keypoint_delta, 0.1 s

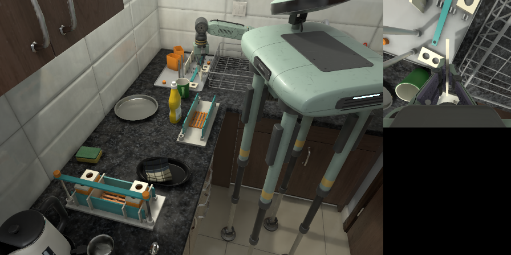R 49 784 1445, -1 100 1, 99 0 15, 4. Base. Camera 907, 0 65 76, 100 0 0

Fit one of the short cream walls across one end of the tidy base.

R506488437507500496497500500 B500500500
